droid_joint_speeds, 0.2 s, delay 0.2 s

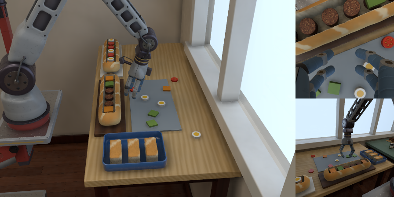R joints -12 28 116 11 49 -66, 691 121 88, -24 9 -97, 35 94 0, 41, tips 18 -28 147, 18 28 147, -18 29 147, -18 -29 146. Torso joints 427. Base. Camera 651 -1032 779, 8 84 -54, 100 -9 0

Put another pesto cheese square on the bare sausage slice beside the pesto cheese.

[0.25, 0.24, -0.24, 0.05, -0.02, 0.05, 0.68, 0.000, 0.000, 0.000, 0.000, 0.000, 0.000, 0.000, 0.000, 0.000, 0.000, 0.000, 0.000, 0.000, 0.000, 0.000, 0.00]
